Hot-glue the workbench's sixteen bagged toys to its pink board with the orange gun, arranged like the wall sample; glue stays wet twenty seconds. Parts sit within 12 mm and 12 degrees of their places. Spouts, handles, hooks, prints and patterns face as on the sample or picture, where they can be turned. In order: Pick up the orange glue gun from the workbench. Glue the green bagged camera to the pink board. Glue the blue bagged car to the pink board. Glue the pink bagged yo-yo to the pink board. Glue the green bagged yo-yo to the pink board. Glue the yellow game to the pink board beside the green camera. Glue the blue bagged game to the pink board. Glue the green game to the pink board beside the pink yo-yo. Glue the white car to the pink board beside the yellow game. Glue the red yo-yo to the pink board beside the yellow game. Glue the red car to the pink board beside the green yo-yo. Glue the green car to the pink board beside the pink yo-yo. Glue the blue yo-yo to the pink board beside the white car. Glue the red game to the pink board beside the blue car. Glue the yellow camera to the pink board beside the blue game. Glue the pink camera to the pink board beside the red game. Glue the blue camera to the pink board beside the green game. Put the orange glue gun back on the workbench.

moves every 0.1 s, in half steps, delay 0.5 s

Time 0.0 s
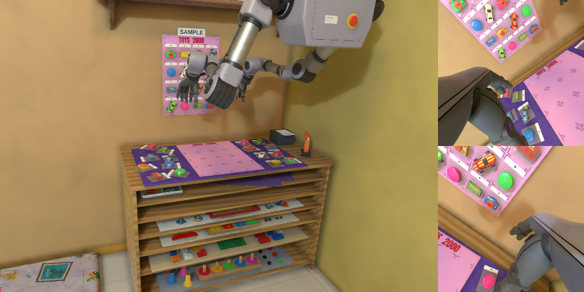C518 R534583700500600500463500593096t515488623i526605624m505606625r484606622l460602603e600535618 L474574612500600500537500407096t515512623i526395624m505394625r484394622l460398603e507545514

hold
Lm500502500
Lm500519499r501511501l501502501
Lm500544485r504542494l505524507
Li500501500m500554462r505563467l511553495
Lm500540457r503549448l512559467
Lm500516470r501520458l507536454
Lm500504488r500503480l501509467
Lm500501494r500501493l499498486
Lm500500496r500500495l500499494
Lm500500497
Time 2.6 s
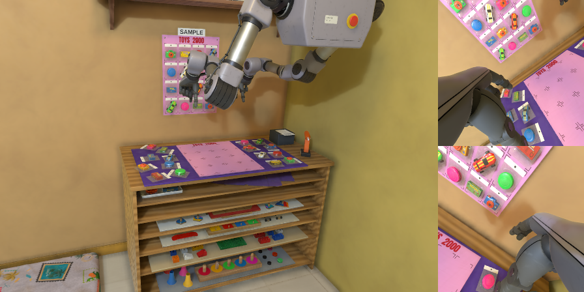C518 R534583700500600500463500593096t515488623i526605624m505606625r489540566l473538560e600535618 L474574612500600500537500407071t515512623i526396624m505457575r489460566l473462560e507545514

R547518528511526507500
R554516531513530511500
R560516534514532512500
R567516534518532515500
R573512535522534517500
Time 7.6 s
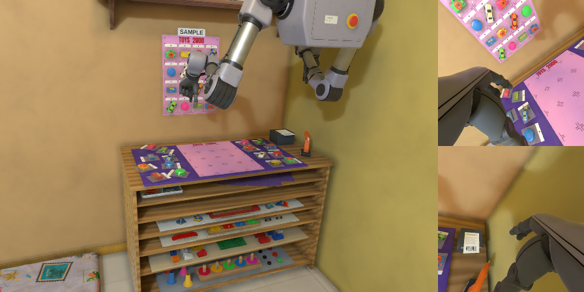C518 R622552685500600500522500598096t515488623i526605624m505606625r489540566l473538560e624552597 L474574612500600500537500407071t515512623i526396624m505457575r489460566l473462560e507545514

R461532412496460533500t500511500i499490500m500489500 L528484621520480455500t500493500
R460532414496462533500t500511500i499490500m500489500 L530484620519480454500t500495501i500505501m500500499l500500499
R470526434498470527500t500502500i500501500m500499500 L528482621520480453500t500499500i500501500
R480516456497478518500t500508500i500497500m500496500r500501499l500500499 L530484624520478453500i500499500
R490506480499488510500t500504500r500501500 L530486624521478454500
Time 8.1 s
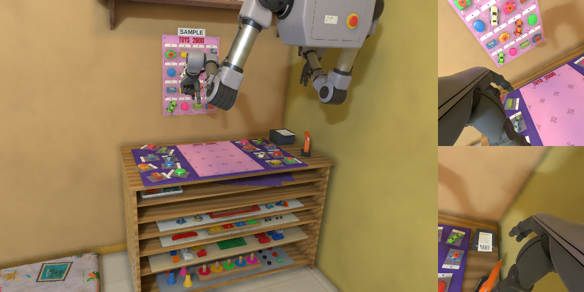C518 R616557674486599498504502600088t515495624i525597626m505598625r489540566l473538560e629555585 L479572628520597509545499411059t515505624i525405626m505457575r489460566l473462560e509550530

R497502495i500497500m500495500 L529486622521478454500l500500501
Ri500497500 L529486618520480455500
Rt500504500i500499500 L529488613519480458500
Rt499500500i500501500r500499500l500500501 L523492589515484467500
Rt500499500i500499500 L516496558510488478500
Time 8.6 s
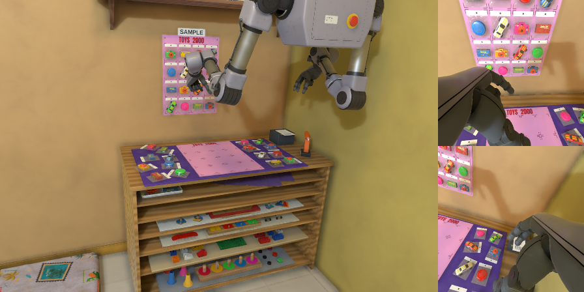C518 R609562659469595491479503598066t515508624i524589626m505588625r489540566l473538559e639555569 L488567662556576533559491420055t515501624i525406626m505457574r489460566l473462559e515550558

L507498526504492488500
L500500507
hold
hold
hold
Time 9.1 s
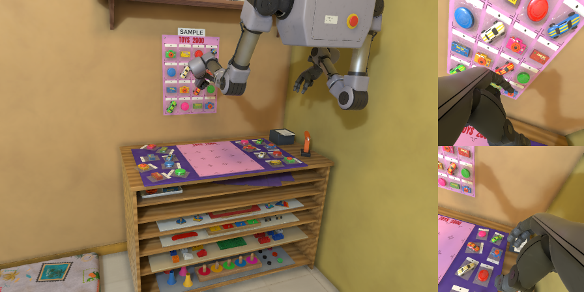C518 R609562659468594491479502598063t515509624i524588626m505586625r489540566l473538560e640555569 L496563689571548551566480427055t515502624i525406626m505457574r489460566l473462560e519545575

hold
B499501497
B497502490
B495504479
B492506467
B490509456
B487511447
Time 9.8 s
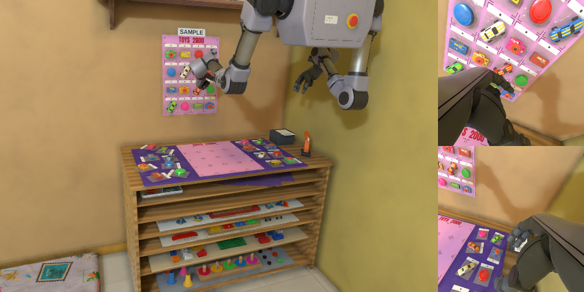C518 R609562659468594491479503598063t515508624i524586626m505586625r489540566l473538560e640555569 L496562690571547553567480428055t515502624i525406626m505457574r489460566l473462560e520545576

B485513438
B484515431
B483516427
B482516424
B482516421
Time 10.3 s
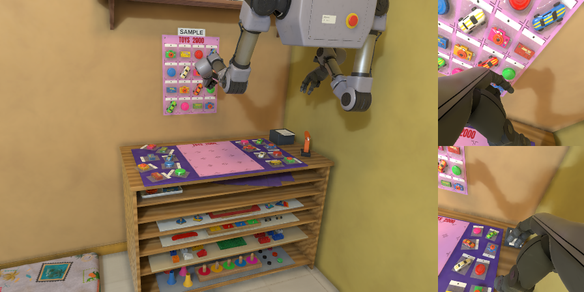C518 R619562652467594494490503599063t515508624i524586626m505586625r489540566l473538560e641555557 L511563695576547544558480421055t515502624i525406626m505457574r489460566l473462560e522545580

B482517420
B483517424
B483516427
B484514432
B485512438
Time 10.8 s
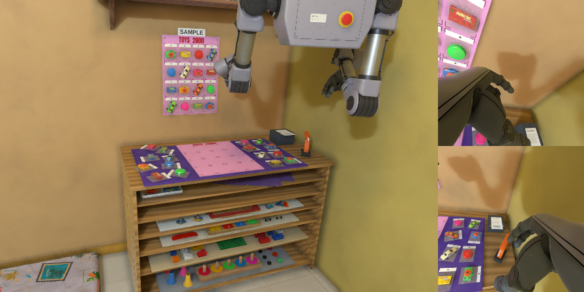C518 R640562630467594503517502598063t515508624i524586626m505586625r489540566l473538560e636555532 L547563701586547522535480409055t515502624i525406626m505457574r489460566l473462560e528545587

B487511445
B489510455
B492507465
B495505476
B498502489
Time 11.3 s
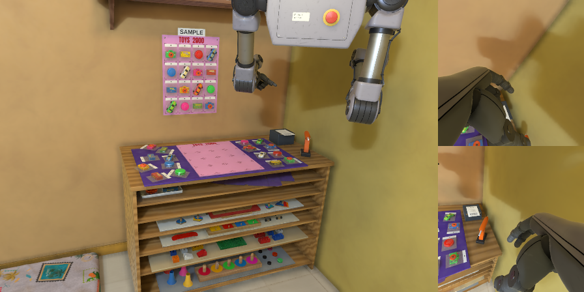C518 R655562603469594512543502590063t515508624i524586626m505586625r489540566l473538560e625555511 L585563697588547498509480402055t515502624i525406626m505457574r489460566l473462560e535545593

hold
hold
hold
hold
hold
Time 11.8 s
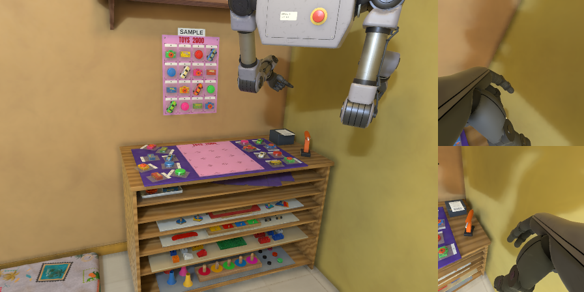C518 R660562588471594516555502583063t515508624i524586626m505586625r489540566l473538560e618555503 L603563691587547486495480402055t515502624i525406626m505457574r489460566l473462560e538545594

R500506500e500506500 L500506500e500506500
R500516500e500516500 L500516500e500516500
R500528500e500528500 L500528500e500528500
R500536500e500536500 L500536500e500536500
R500544500e501540497 L500544500e500542500
R500552500e498542492 L500552500e499542498
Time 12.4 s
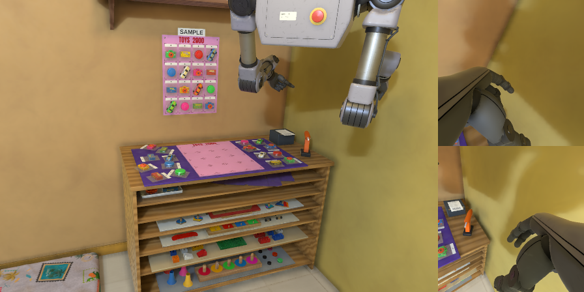C518 R660562589471594516555503583063t515508624i524586626m505586625r489540566l473538560e618555503 L603563691587547486495480402055t515502624i525406626m505457574r489460566l473462560e538545594

R500548500e499540494 L500548500e500542500
R499542498e499540498 L500540500e500540500
R500540500e500542500 L500540500e500542500
R500542500e500542500 L500542500e500542500
R500542500e500540500 L500542500e500540500
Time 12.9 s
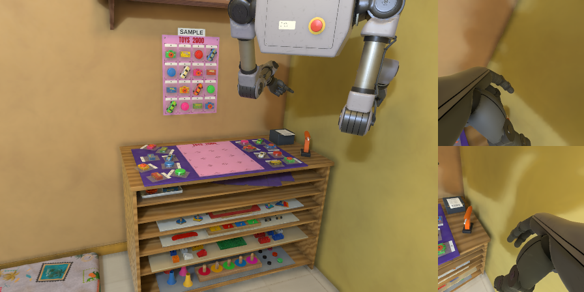C518 R660572589471594516555502583063t515508624i524586626m505586625r489540566l473538560e618565502 L603572691587547486495480402055t515502624i525406626m505457574r489460566l473462560e538555594

R500540500e500540500 L500538500e500540500
R500540500e500540500 L500540500e500540500
R500538500e500540500 L500540500e500540500
R500538500e501542502 L500538500e500540500
R500538500e501540502 L500538500e500540500
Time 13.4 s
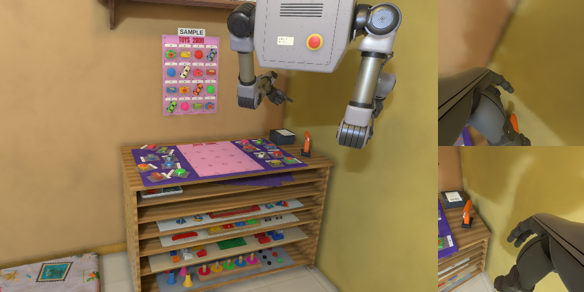C518 R660584589471594516555503583063t515508624i524586626m505586625r489540566l473538560e618576502 L603584691587547486495480402055t515502624i525406626m505457574r489460566l473462560e538566594

R500542500e500542500 L500542500e500542500
R500540500e500542500 L500540500e500542500
R500542500e500542500 L500542500e500542500
R500542500e500542500 L500542500e500542500
R500542500e500542500 L500542500e500542500
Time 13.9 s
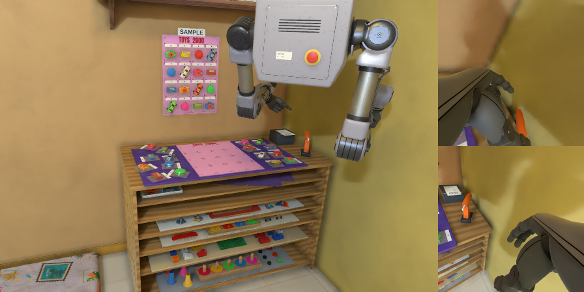C518 R660595589471594516555502583063t515508624i524586626m505586625r489540566l473538560e618587502 L603595691587547486495480402055t515502624i525406626m505457574r489460566l473462560e538577594

R500542500e500542500 L500542500e500542500
R500540500e500542500 L500540500e500542500
R500534500e500542504 L500534500e500540500
R500526500e502540508 L500526500e501538502
R500514500e501524506 L500514500e501524502
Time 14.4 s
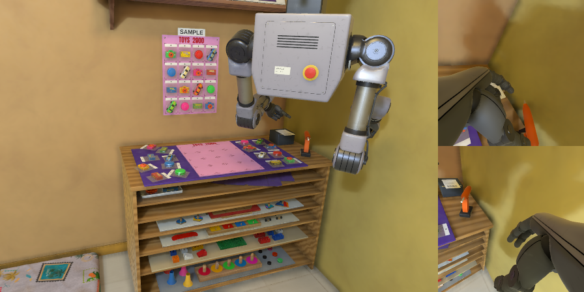C518 R660606589471594516555503583063t515508624i524586626m505586625r489540566l473538560e618598502 L603607691587547486495480402055t515502624i525406626m505457574r489460566l473462560e538588594

hold
hold
L500502500
hold
hold
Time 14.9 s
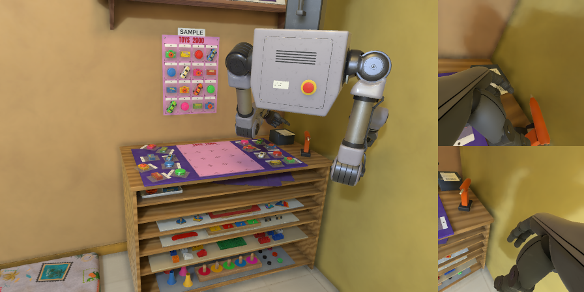C518 R660615588471594516555503583063t515508624i524586626m505586625r489540566l473538560e618608503 L603616691587547486495480402055t515502624i525406626m505457574r489460566l473462560e538598594

L516514495t500497500i500503500
L534532491t500495500i500505500
L561556484500502500500t500495500
L575570481t500498500i500501500
L567562483t500493500i500506500m500500499r500500499l500500499
L545540489501500502500t500499500i500501500m500500501r500499500
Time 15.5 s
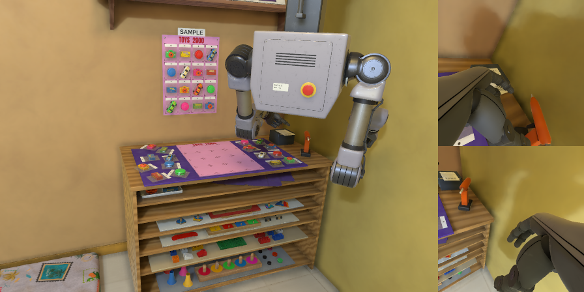C518 R660615589471594516555503583063t515508624i524586626m505586625r489540566l473538560e618608503 L603616691587547486495480402055t515501624i525406626m505457574r489460566l473462560e539598594

L522522494t500495500i500505500m500500499r500500499
Lt500502500i500499500m500500501r500500501
hold
Ll500500501
L501500502t500499500i500501500
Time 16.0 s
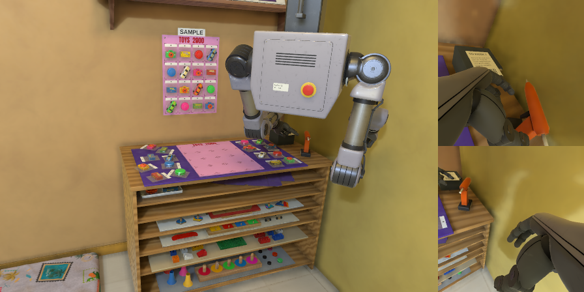C518 R660615588471594516555503583063t515508624i524586626m505586625r489540566l473538560e618608503 L619630687587547485494480402044t515494624i524413626m505457573r489460566l473462559e550596592

L513506499t500497500i500504500m500500499r500500499l500501500
L528514497t499500500i500501500m500500499
L539520495t500499500i500502500
L543522493m500500501
L535520493l500499500
L526514496t500495500i499506500m500500499r500500499l500499499
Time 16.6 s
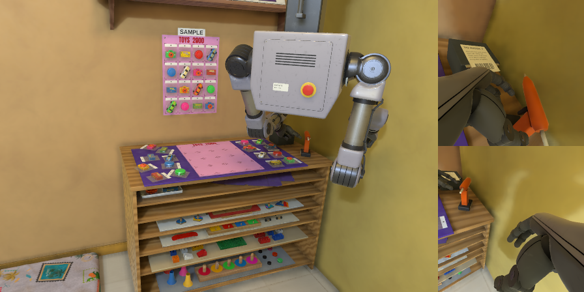C518 R660615588471594516555503583063t515508624i524586626m505586625r489540566l473538560e618608503 L621632687587547485494480402044t515494624i524414626m505457574r489460566l473462560e552595592

L517510497t500499500i500503500m500499500r500500501l500499500
L511504498t500497500m500500501r500500501l500500501
L504502500t500501500i500501500m500500501
Lt500496500i499506499m500500499r500500499l500500499
Lt500499500i500499500m500500499r500501500l500501500
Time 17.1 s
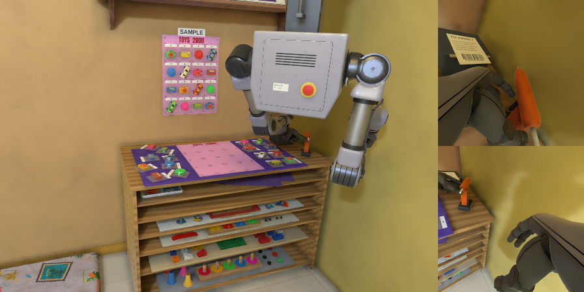C518 R660615588471594516555503583063t515508624i524586626m505586625r489540566l473538560e618608503 L631637685587547485494480402041t515493624i524417626m505457574r489460565l473463559e558592594

Lt500498500i500502500r500501500l500501500
Lt500494500i499506500m500500499r500500499l500500499
Lt500498500i500504500m500500501r500499500l500499500
Lt500496500i500504500m500500501
Lt500498500
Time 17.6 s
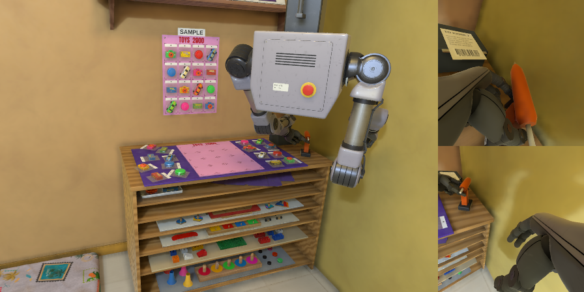C518 R660615589471594516555503583063t515508624i524586626m505586625r489540566l473538560e618608503 L633638685587547485494480402034t515489624i523423625m505456574r489460566l473462559e559591594

Lt500493499i499507499m500500498r500500498l500500499
Lt500491499i499509498m500500497r500500497l500500497
Lm500500497r500500497
Lt501490499i499510498m500500497r500500497l500500498
Lm500500497r500500497l500500498
Lm500500497r500500497l500500498
Lt501489499i499511498m500500497r500499497l500500498
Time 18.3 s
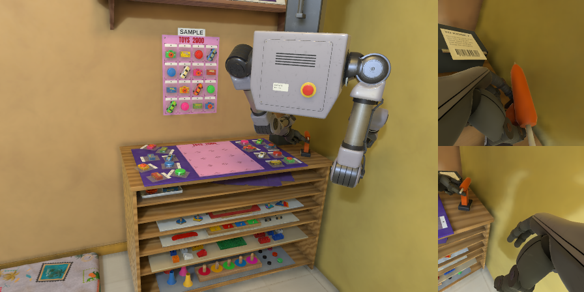C518 R660615589471594516555503583063t515508624i524586626m505586625r489540566l473538560e618608503 L633638685587547485494480402029t515485624i523426626m505456573r489460565l473462559e559591594

Lt501487499i499513498m500500497r500499497l500499498
Lt501487498m500500497r500499497l500499498
Lm500500497r500499498l500499498
Li499513497l500499498
Lm500499498r500499499
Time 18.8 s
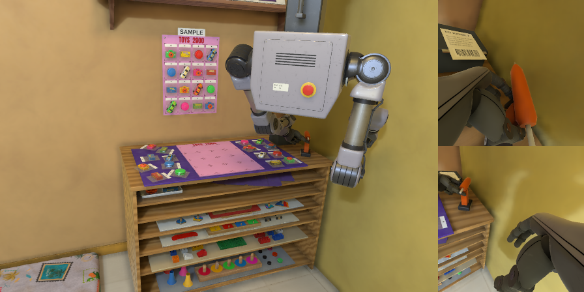C518 R660615589471594516555503583063t515508624i524586626m505586625r489540566l473538560e618608503 L633638685587547485494480402029t515485624i523426625m505456568r489460560l473462555e559591594

hold
hold
Lt502485498i499514497l500499500
hold
hold
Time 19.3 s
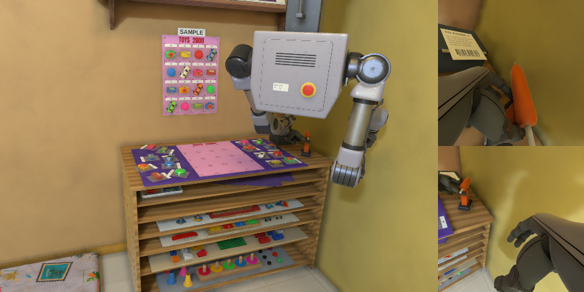C518 R660615589471594516555503583063t515508624i524586626m505586625r489540566l473538560e618608503 L633638685587547485494480402028t515485624i523427626m505456564r488458556l472461552e559591594

Lt502483497i499516496
hold
hold
Lt501491499i499508498
Lt500501500i500500501
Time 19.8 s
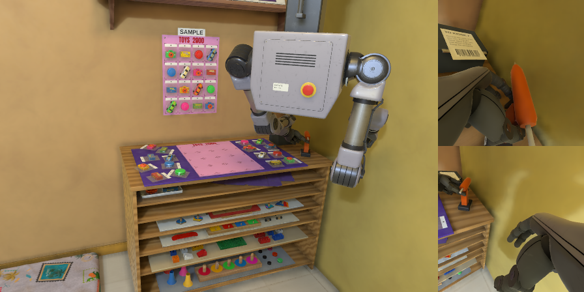C518 R660615589471594516555503583063t515508624i524586626m505586625r489540566l473538560e618608503 L633638685587547485494480402029t515485624i523427626m505455563r488457556l472460551e559591594

Li500499500
Lt500501500
Li500500499
Lt500501500i500499500
Lt500502500i500498500
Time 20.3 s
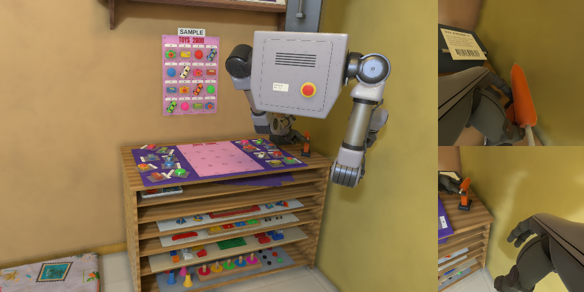C518 R660615589471594516555503583063t515508624i524586626m505586625r489540566l473538560e618608503 L633638685587547485494480402029t515485624i523426626m505455563r488457556l472459551e559591594

Lt500502500i500498500
L500500500t500501500i500498500m500500502r500501502l500501501
L500502500t500499500i500498500m500501505r500501505l500501504
Lt500497500m500502507r500503506l501502506
L500504500m500501507r500502506l501502506
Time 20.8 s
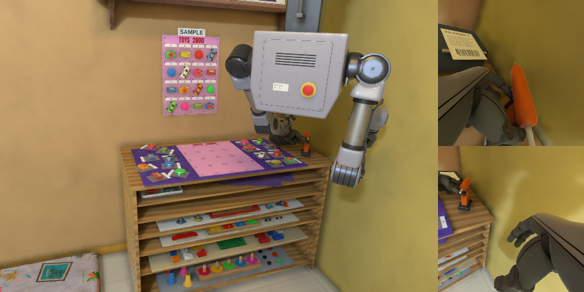C518 R660615589471594516555503583063t515508624i524586626m505586625r489540566l473538560e618608503 L633638685587547485494480402033t515487624i523424626m505455563r488457556l472459551e559591594

L500506500t501496500i500504500m500500506r500501506l500501505
Lt500499500i499505500
L500504500i499505500m500500502l500500501
L500502500t500498500i500501500
Lt500493499i500504499m500500499r500500499l500500499
